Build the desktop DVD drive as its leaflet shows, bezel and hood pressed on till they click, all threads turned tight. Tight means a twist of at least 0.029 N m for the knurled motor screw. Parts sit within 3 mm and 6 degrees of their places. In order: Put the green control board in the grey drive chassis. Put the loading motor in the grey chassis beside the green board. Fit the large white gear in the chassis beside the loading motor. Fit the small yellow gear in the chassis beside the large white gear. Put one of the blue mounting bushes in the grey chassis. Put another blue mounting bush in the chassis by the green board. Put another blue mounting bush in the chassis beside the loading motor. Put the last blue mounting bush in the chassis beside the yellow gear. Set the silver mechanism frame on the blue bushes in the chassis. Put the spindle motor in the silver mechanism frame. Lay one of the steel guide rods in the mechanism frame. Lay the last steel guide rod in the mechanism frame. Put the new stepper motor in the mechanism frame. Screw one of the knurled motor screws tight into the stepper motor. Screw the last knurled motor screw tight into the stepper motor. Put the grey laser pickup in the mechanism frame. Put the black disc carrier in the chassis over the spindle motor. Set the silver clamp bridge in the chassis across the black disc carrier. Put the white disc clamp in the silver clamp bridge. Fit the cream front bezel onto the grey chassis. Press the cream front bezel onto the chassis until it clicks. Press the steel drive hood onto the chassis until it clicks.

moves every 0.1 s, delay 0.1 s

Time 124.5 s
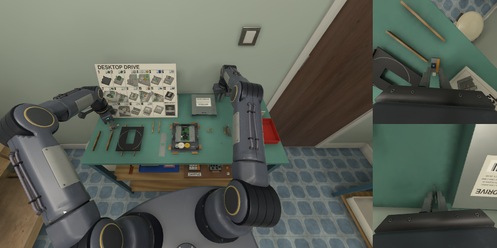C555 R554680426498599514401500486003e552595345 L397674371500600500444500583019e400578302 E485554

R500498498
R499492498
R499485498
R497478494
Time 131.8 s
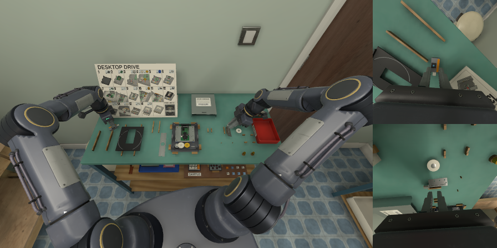C555 R558670364456590501498500400012e593563306 L397674371499600500444500583019e400578302 E485554

R501504499
hold
hold
hold
hold
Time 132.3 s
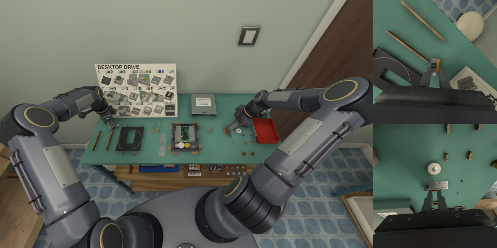C555 R558671364456590500499500400012e594565308 L397674371500600500444500583019e400578302 E485554

hold
R499499499
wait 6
R500499499500500500540
R500499499500500500540
R500499499500500500540
R499499499500500500540
R499499499500500500540
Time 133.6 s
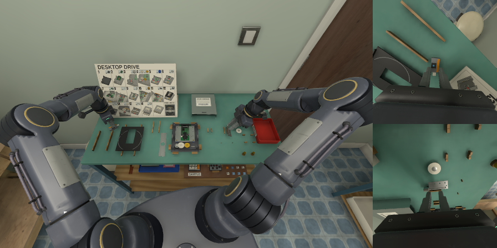C555 R558671364456590500499500400025e594565308 L397674371500600500444500583019e400578302 E485554

R500499498500500500532
hold
R500499499
hold
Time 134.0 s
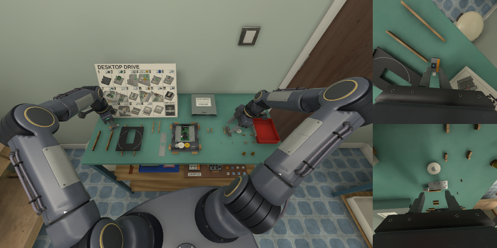C555 R558671364456590500499500400055e594565307 L397674371500600500444500583019e400578302 E485554

hold
R499503499
R498509498501499500500
R498513498
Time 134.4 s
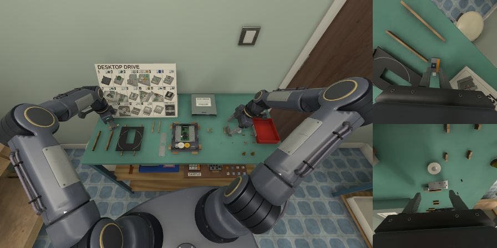C555 R558672364456590500500500400072e595566308 L397674371500600500444500583019e400578302 E485554

R499511498
R500507499
R500505499
hold
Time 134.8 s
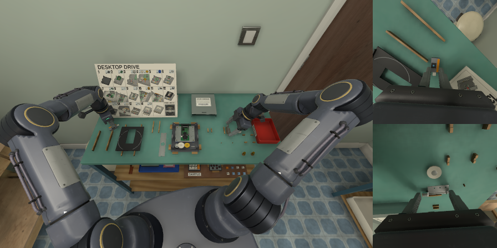C555 R558677364456590500500500400072e595568310 L397674371500600500444500583019e400578302 E485554

R499501499
hold
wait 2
R500499499500500499460
R500499499500500499460
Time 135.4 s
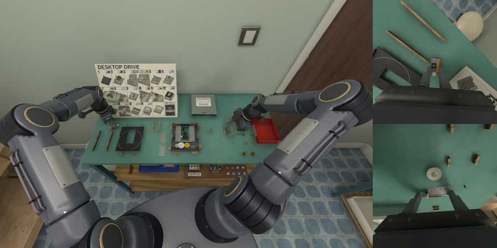C555 R558677364456590500500500400072e595568310 L397674371499600500444500583019e400578302 E485554

R500499499500500500460
hold
hold
R499499499500500500460
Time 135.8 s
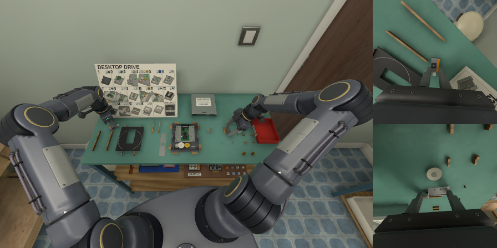C555 R558677364456590500500500400062e595568310 L397674371500600500444500583019e400578302 E485554

R499499499500500500490
R499499499500500500490
R500495499500500500490
R500489499
R499482499
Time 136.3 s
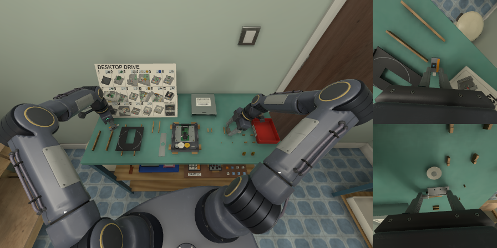C555 R558676364456590500500500400062e595567309 L397674371499600500444500583019e400578302 E485554

R497477499500500499500
R490477499500500498500
R480483498500500495500
R469490497500500493500
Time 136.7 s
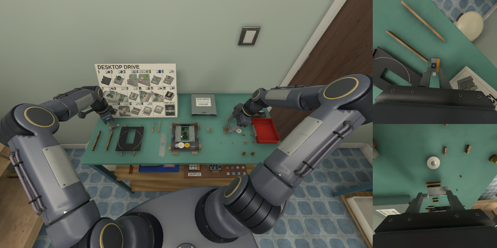C555 R555668364458591500500500400062e592562307 L397674371499600500444500583019e400578302 E485554

R459496497500500490500
R452499497501500488500
R449500496501500488500
R448499496501500488500
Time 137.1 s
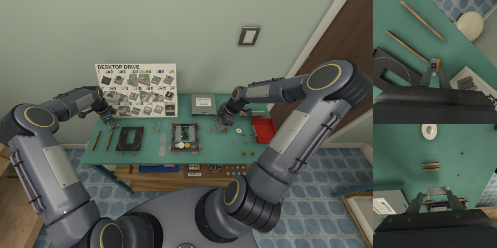C555 R536667363474597500500500400062e577555313 L397674371500600500444500583019e400578302 E485554

R447499496500500487500
R449499496500501487500
R453500497501501488500
R458501497501500490500
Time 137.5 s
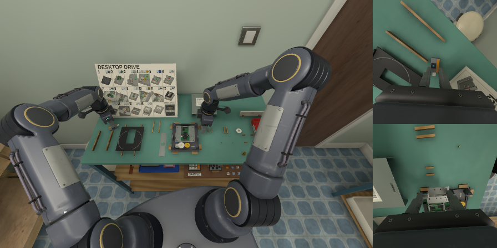C555 R515667362492600501499500400062e556552320 L397674371500600500444500583019e401578302 E485554

R469504497501500492500
R480508498
R491513499500500498500
R498513499
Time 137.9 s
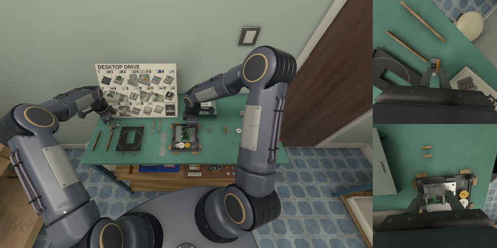C555 R506670362499600501499501400062e546554323 L397674371500600500444500583019e401578302 E485554

R501507499
R501502499
hold
hold
hold
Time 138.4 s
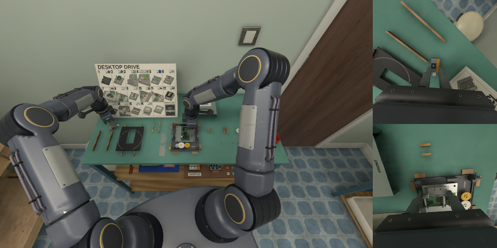C555 R506673361500600501500501400062e544556325 L397674371500600500444500583019e401578302 E485554

hold
R501499499
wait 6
R501501499500501500500
R501503499
R501504500
R501504500
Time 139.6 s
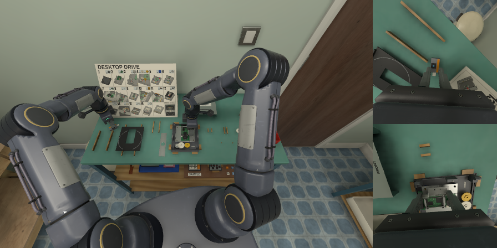C555 R506674361500600501499501400062e544556325 L397674371500600500444500583019e401578302 E485554

R500505499
R500505499
R500503499
hold
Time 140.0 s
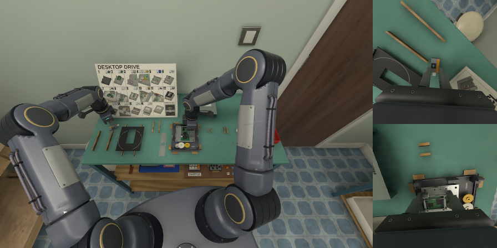C555 R506676362500600501499501400062e544557326 L397674371500600500444500583019e401578302 E485554

hold
R501500499501500500510
R501500499501500500507
R501500499500500500500
hold
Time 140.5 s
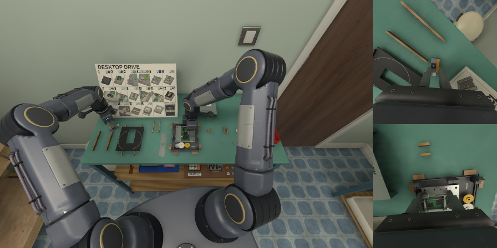C555 R506676362500600501499501400068e544557326 L397674371500600500444500583019e401578302 E485554

hold
hold
R500496500
R500489500
R504482497
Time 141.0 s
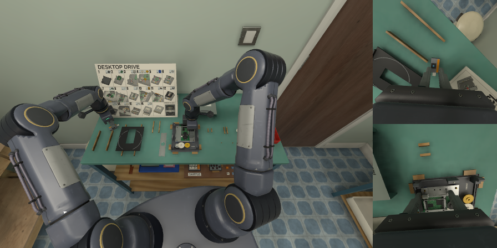C555 R506675362500600501499501400069e544556326 L397674371500600500444500583019e401578302 E485554

R512477494
R525480489
R538489484500499500500
R547497479500498500500
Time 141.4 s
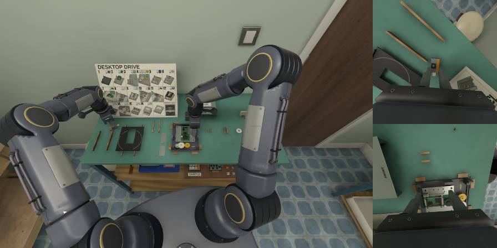C555 R513667359500600501499501400069e552550319 L397674371500600500444500583019e401578302 E485554

R552499478500498500500
R554499477500498500500
R554500477499498500500
R553500477499498500500
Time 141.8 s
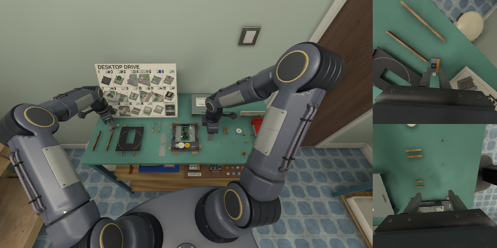C555 R531667351499600501502501400069e561546311 L397674371500600500444500583019e401578302 E485554

R553499477
R553499476500498499500
R553499476500498499500
R554500476500498499500
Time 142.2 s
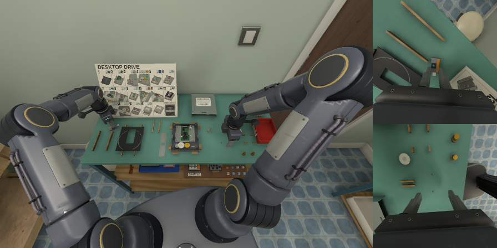C555 R556667340500600500505501400069e573543298 L397674371500600500444500583019e400578302 E485554

R552500478
R549500479499498500500
R544499481
R532502486
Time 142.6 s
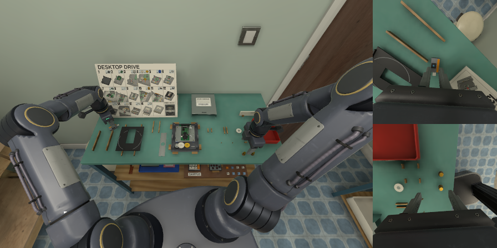C555 R576667331499600500507500400069e578541290 L397674371500600500444500583019e400578302 E485554

R519508491500499499500
R507510496
R502507498
hold
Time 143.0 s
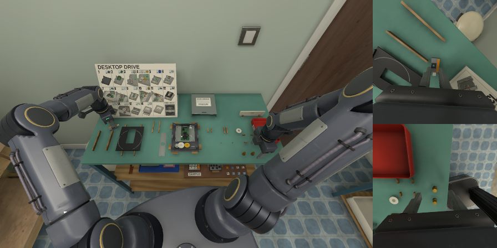C555 R583670328500600500508500400069e580543291 L397674371500600500444500583019e400578302 E485554

hold
hold
hold
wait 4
R500501499500492500460
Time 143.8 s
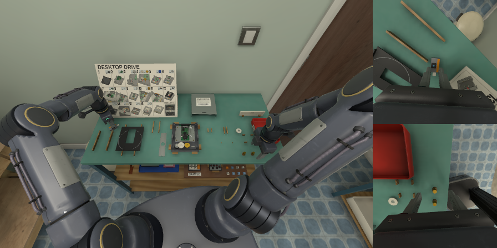C555 R584671328500600500508500400069e580543291 L397674371500600500444500583019e400578302 E485554

R500503499500482500460
R500505499501470500460
R499506500501460500500
R499507499500455500462
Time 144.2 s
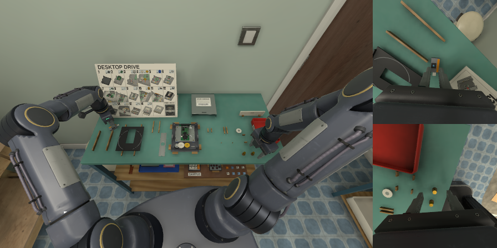C555 R584672328500600500538500407052e581544291 L397674371500600500444500583019e400578302 E485554

R500507499500456500500
R500505499500465500500
R500504499500473500500
R500503499500486500500
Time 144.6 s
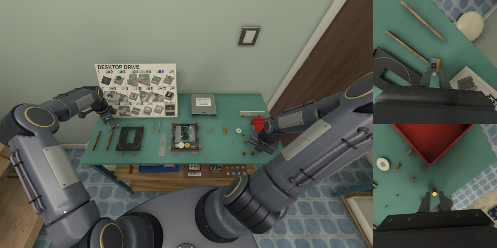C555 R583675328500600500582500443021e585546292 L397674371500600500444500583019e400578302 E485554

R500504499
hold
hold
hold
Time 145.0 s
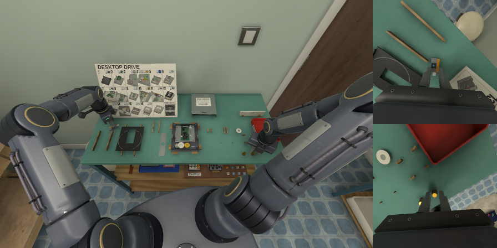C555 R583676328500600500586500449021e586548293 L397674371500600500444500583019e400578302 E485554

hold
hold
hold
R499499499500500500479
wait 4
